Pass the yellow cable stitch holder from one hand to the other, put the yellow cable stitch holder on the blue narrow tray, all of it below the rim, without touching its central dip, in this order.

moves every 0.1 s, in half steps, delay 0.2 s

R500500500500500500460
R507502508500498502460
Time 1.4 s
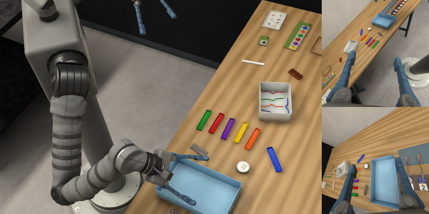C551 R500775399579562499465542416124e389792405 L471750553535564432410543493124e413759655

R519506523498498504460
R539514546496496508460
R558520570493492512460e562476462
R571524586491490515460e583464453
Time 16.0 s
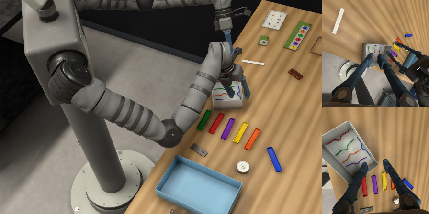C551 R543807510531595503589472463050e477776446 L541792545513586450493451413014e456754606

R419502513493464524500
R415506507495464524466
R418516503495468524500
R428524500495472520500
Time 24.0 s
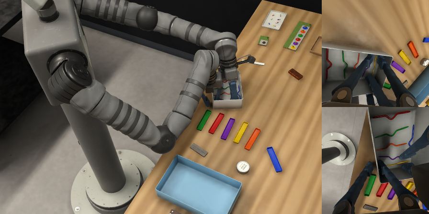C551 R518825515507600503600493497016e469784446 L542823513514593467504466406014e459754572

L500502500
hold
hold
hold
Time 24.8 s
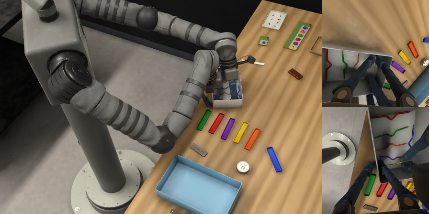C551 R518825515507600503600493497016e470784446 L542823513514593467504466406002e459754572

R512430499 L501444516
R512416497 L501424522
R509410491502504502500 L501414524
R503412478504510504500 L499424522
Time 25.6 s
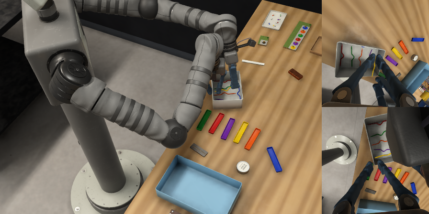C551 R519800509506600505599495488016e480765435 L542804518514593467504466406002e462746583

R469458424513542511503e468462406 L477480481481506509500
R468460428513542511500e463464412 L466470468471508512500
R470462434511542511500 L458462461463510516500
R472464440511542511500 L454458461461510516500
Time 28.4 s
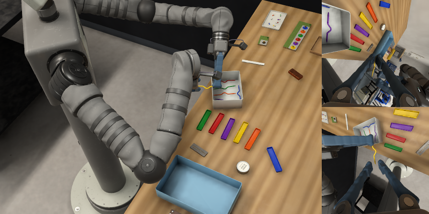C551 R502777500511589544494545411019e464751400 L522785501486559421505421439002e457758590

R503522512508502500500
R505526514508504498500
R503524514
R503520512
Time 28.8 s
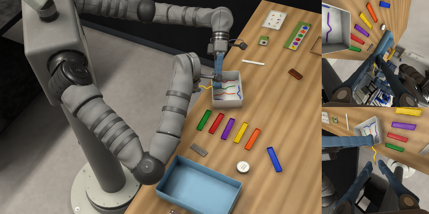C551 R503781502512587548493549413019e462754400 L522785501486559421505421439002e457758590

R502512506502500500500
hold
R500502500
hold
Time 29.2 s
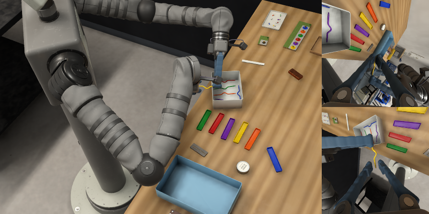C551 R503783503512586549492550414019e462757401 L522785501486559421505421439002e457758590

R500500500500500500481
hold
hold
hold
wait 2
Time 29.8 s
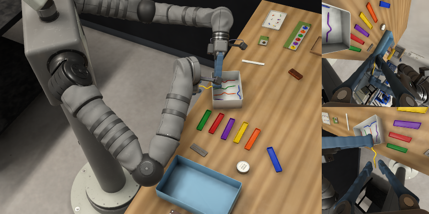C551 R503783504512586549492550414003e462757401 L522785501486559421505421439002e457758590

hold
hold
L500500500500500500512
hold
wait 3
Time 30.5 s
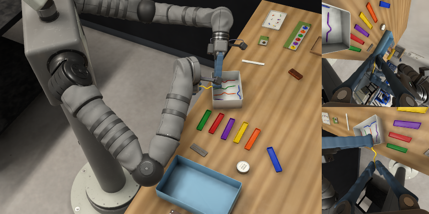C551 R503783503512586549492550414002e462757401 L522785501486559421505421439004e457758590

hold
L502496506
L503488516
R504502498500502500500 L502478536
R508502494498504500500 L498466560
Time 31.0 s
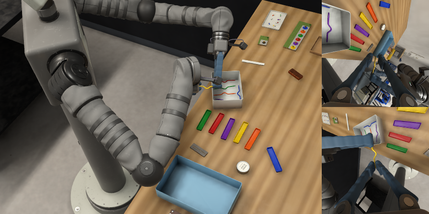C551 R503783503512586549492550414002e462757401 L522784501486559421505421439018e457758590

R523506483498512504500 L489462585500500500512e488500565
R540510470496522506500 L480460603
R557514457493530510500 L471464610
R567518450493536510500 L469462614
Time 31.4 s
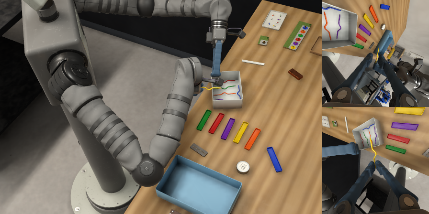C551 R507784501514587547485549414002e462756400 L520777516486560421505421439018e455757602

R571520446493540510500 L469462614
R571520446491542509500 L469462614
R574520444491540509500 L472468600
R574522444491540509500e513500513 L477476581
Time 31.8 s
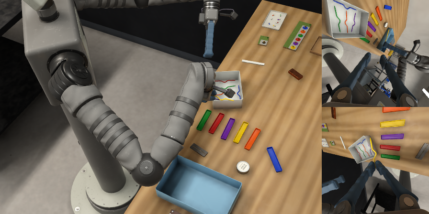C551 R518787493517590541465544418002e462754400 L515771534487560421505421439030e451757615

R574522444491540509500e515502515 L485484549
R572524444491540509500e519502519 L493492524
R572526444491540509500
R572526444493540510500
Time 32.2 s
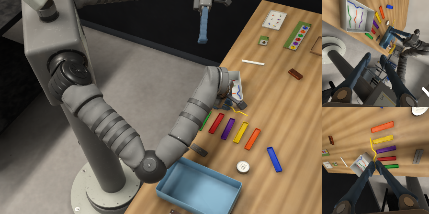C551 R533792481520593530440536429002e465754403 L512767548486559421505421439030e446754626

R571528446493542510500 L500500500
R572528444491542509500
R572530444491540509500
R572530444491540509500
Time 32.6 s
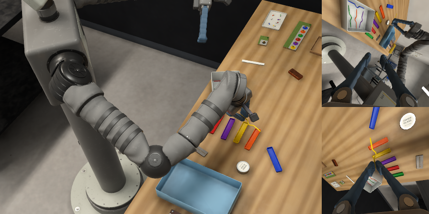C551 R545796472520595522423529443002e468754406 L512767548486560421505421439030e446754626

R571532446491540509500
R571532446491540509500
R569534448491540509500
R565538450492536507500
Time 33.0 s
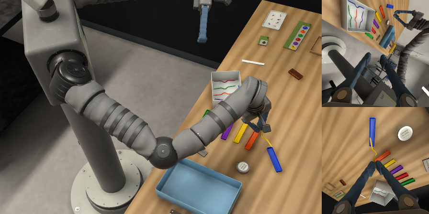C551 R560803461517598512408520466002e476753415 L512767548486560421505421439030e446754626

R552544461494530506500
R534550474496518502500
R517550487496510500500
R506542494
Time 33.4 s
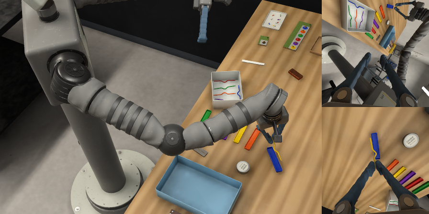C551 R570811454513599505402514484002e482753425 L512767548486560421505421439030e446754626

R502528500
R500514502
hold
hold
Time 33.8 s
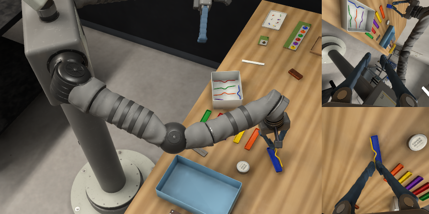C551 R570817453513599504402514485002e482755426 L512767548486560421505421439030e446754626

R500500500
hold
R500502500
R498508500500502498500
R498514500502502496500
R496520500502502494500
R498520500
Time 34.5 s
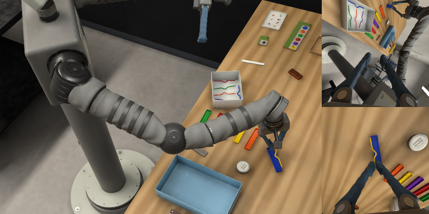C551 R570818453514599504402514486002e481756426 L512767548486559421505421439030e446754626

R498520500
R500516500
R500512500
hold
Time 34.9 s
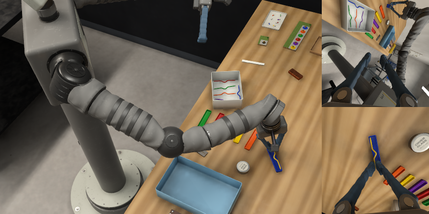C551 R570821453516599505402517487002e479757424 L512767548486559421505421439030e446754626

R500504500
hold
hold
R500500500500500500510
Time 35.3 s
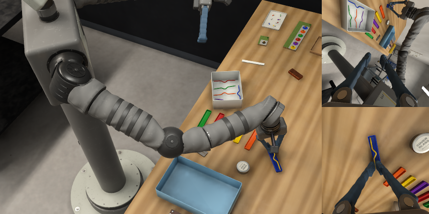C551 R570823453516599505402517487002e479758425 L512767548486559421505421439030e446754626

R500500500500500500508
hold
hold
R500496500
R500488500
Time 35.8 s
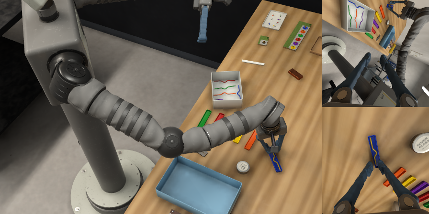C551 R570823453516599505402517487016e479758425 L512767548486559421505421439030e446754626

R498468500
R494444498
R490418497500500500516
R488398495
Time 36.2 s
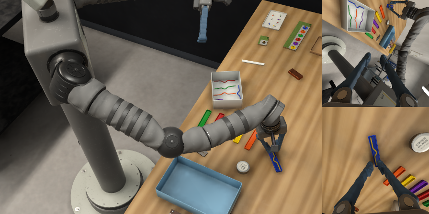C551 R570820453516599505402517487014e479757424 L512767548486559421505421439030e446754626

R486398497500500500500
R488416497
R492446498
hold
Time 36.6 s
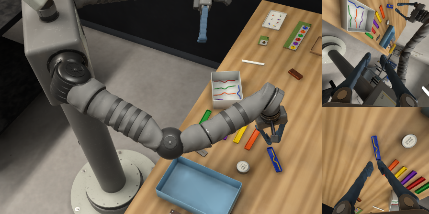C551 R568804453517598505402518487016e479751420 L512767548486559421505421439030e446754626

hold
hold
R500500500
hold
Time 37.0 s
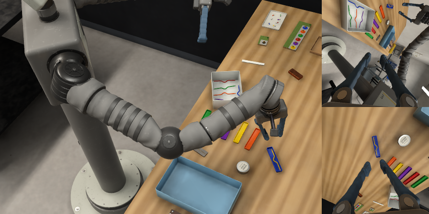C551 R567797452517598505402517487030e479748418 L512767548486559421505421439030e446754626

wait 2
R493500510498494500496
R487502519496488498500
R476504535492476498500
R467506546490468495500
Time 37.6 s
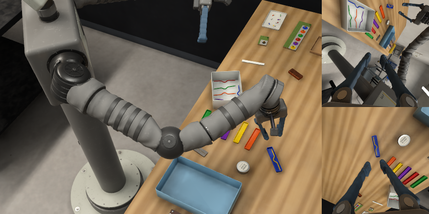C551 R566797453517598504403517485030e480748418 L512767548486559421505421439030e446754626

R463506554488462495500
R460508558488460495500
R460506558488458497500
R458506558488458497500
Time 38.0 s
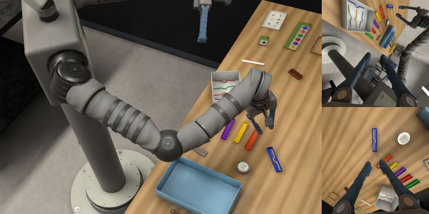C551 R559798463520598501410519461026e478751417 L512767548486559421505421439030e446754626

R458508558488460497500
R460508558488460495500
R460506558488460495500
R460506558488460495500
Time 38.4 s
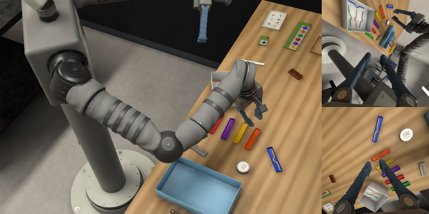C551 R552799473523597499424517438026e477753418 L512767548486559421505421439030e446754626

R460506560488460495500
R460508560488460497500
R460508558488460497500
R460506558488460495500
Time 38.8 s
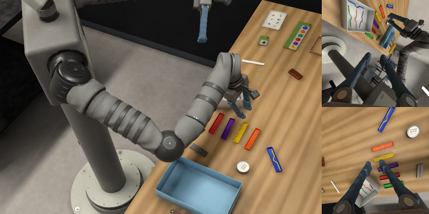C551 R545800483526596498440514421026e478755419 L512767548486559421505421439030e446754626

R460506560488458495500
R460506558488458495500
R460506558488460495500
R460508558488460495500e506518530
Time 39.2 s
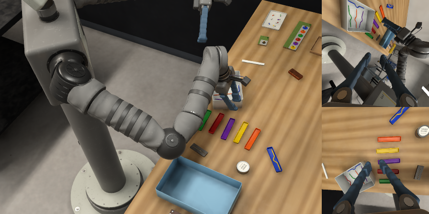C551 R538801494530595497463509408026e479757423 L512767548486559421505421439030e446754626

R463510556488462497500e506520530
R467514548490466497500
R478518535494476498500
R487520521496486498500
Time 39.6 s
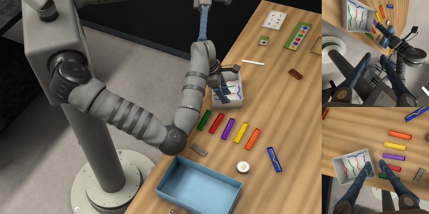C551 R531803504533594498487502401026e480760428 L512767548486559421505421439030e446754626

hold
hold
hold
R502510500
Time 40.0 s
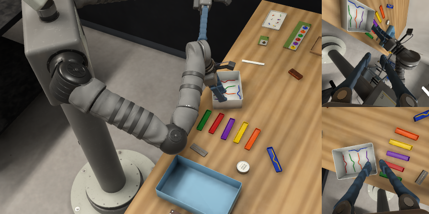C551 R528806507534594499496500400026e480763431 L512767548486559421505421439030e446754626

R504520500
R508534498
R512540499
R514542499
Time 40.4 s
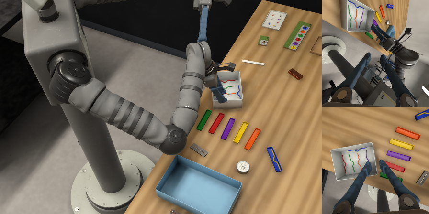C551 R529808508534594499496500400026e479763431 L512767548486559421505421439030e446754626

R512536501
R510528499
R506520498
R504510498
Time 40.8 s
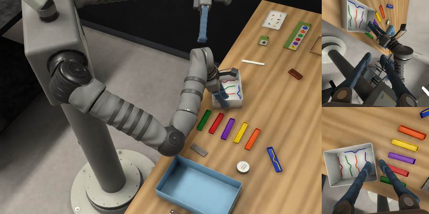C551 R531816507534594499496500400026e477767432 L512767548486559421505421439030e446754626

hold
hold
R500500500500500500474
hold
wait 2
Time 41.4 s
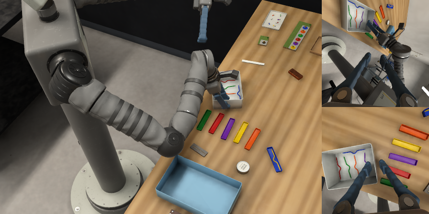C551 R532817507534594499496500400026e477768432 L512767548486559421505421439030e446754626

hold
hold
hold
hold
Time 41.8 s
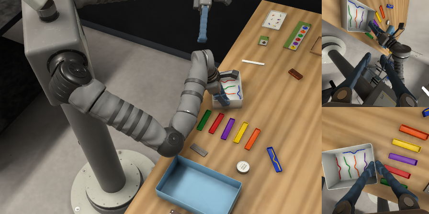C551 R532817507534594499496500400001e477768432 L512767548486559421505421439030e446754626

R506500498
R516500495
R529500492500502500500
R541500486500504500500
R553500481500504500500
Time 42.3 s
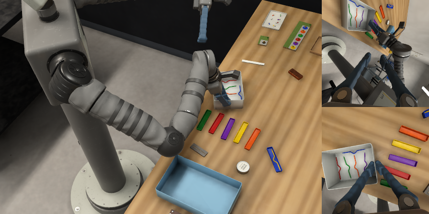C551 R534817507534594499496500400001e477768432 L512767548486559421505421439030e446754626

R563500478500504500500
R570500474500504500500
R570500472500506498500
R572500468500506498500
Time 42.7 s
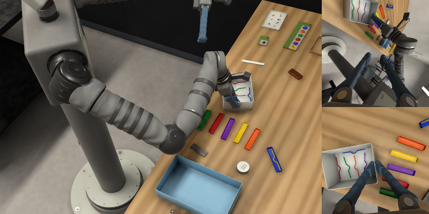C551 R545817503534594497493500400001e479766434 L512767548486560421505421439030e446754626

R570500468500506498500
R570500466500506500500
R568500466
R568500464500504498500
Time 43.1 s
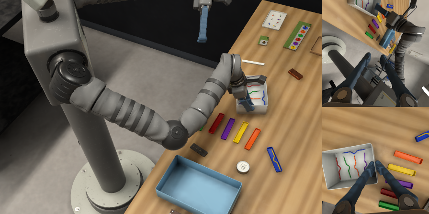C551 R557817498534594496490500401001e481764436 L512767548486560421505421439030e446754626

R564500464500506498500
R558500467
R548500473
R535500480500502498500
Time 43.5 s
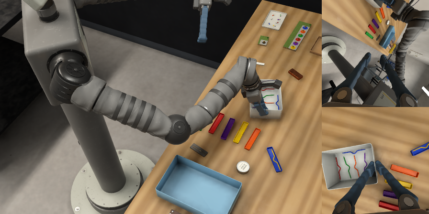C551 R570817491533594495486500401001e484761441 L512767548486560421505421439030e446754626

R525500483
hold
hold
hold
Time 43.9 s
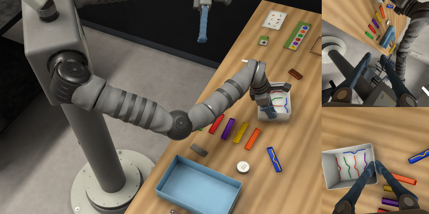C551 R575817488534594495485500401001e485760442 L512767548486560421505421439030e446754626

R500500500500502500514
hold
hold
hold
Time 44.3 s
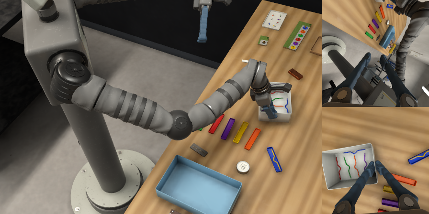C551 R576817488534594495485500401001e485760442 L512767548486559421505421439030e446754626

hold
hold
R500498500
R500486500
R498468500
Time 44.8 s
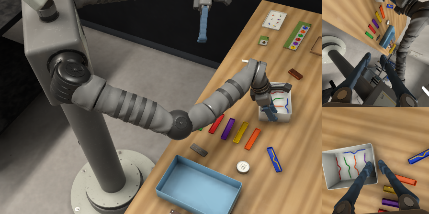C551 R576817488534594495485500401020e485760443 L512767548486559421505421439030e446754626

R494440502
R488416501500500500520
R480398503
R474396504
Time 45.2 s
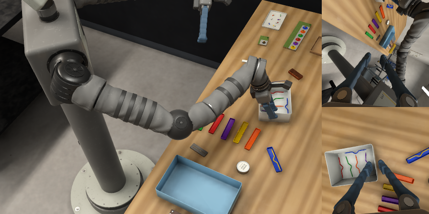C551 R575810488534594495485500401020e486757441 L512767548486559421505421439030e446754626

R476412505
R482436503
R490464501
hold
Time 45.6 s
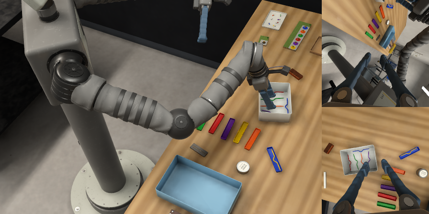C551 R571792488535594495485500401040e487751437 L512767548486559421505421439030e446754626

hold
hold
hold
hold
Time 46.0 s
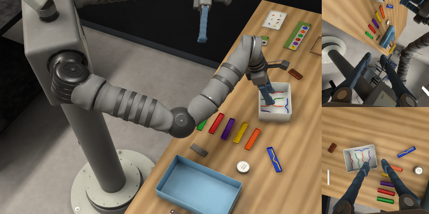C551 R570789489534594495485500401040e488750438 L512767548486559421505421439030e446754626

hold
hold
hold
hold
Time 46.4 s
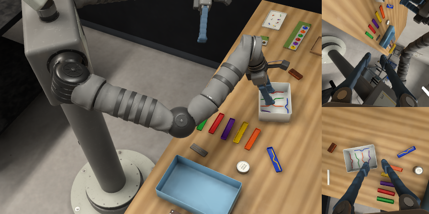C551 R570789489534594495485500401040e488750438 L512767548486559421505421439030e446754626

hold
hold
hold
hold
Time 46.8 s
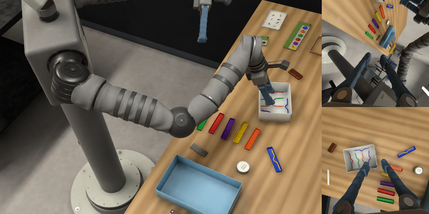C551 R570789489534594495485500401040e488750438 L512767548486559421505421439030e446754626

done
